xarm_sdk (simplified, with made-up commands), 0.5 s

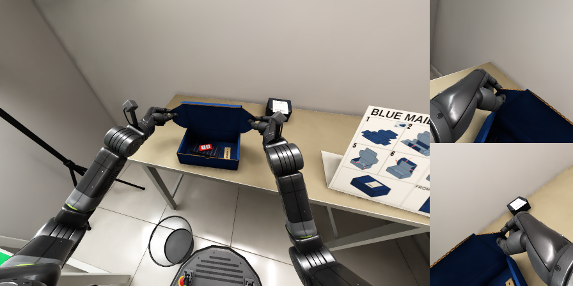R 566 -75 970, 67 66 -33, 70 -71 2, 0, tips 14 43 122, 17 54 125, 7 45 63, -10 43 56, -22 42 51. L 577 224 972, 61 -72 -33, -76 -64 -2, 0, tips 14 -45 121, 16 -56 125, 6 -45 63, -10 -43 56, -22 -41 51. Base. Head 6 41. Camera 127 11 1313, 67 8 -74, 11 -99 -1
right.set_servo_cartesian([566.4, -75.3, 970.3, 176.8, -70.8, 47.8])
right.set_gripper_position(0)
right.move_thumb(14.2, 43.4, 121.7)
right.move_index(16.9, 54.5, 124.6)
right.move_middle(6.5, 44.9, 63.1)
right.move_ring(-9.9, 43.4, 55.7)
right.move_little(-22.0, 42.3, 51.0)
left.set_servo_cartesian([577.0, 224.4, 971.5, -176.1, -70.8, -53.6])
left.set_gripper_position(0)
left.move_thumb(13.5, -45.1, 121.3)
left.move_index(16.1, -56.0, 125.3)
left.move_middle(6.4, -44.6, 62.8)
left.move_ring(-10.3, -42.8, 55.7)
left.move_little(-21.8, -41.4, 51.1)
base.move(0.0, 0.0, 0.0)
head.move(6.4, 41.4)

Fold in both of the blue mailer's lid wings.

right.set_servo_cartesian([552.7, -46.0, 970.6, 177.7, -71.2, 33.8])
right.move_thumb(19.1, 60.3, 113.7)
right.move_index(21.3, 29.2, 111.3)
right.move_ring(-10.0, 43.6, 55.5)
right.move_little(-21.3, 41.4, 51.6)
left.set_servo_cartesian([561.8, 197.2, 971.4, -176.7, -71.3, -39.5])
left.move_thumb(18.3, -62.8, 113.6)
left.move_index(21.1, -28.6, 111.1)
left.move_middle(6.4, -44.6, 62.6)
left.move_ring(-10.6, -42.4, 56.0)
left.move_little(-21.3, -41.4, 51.1)
base.move(-0.1, 0.0, 0.0)
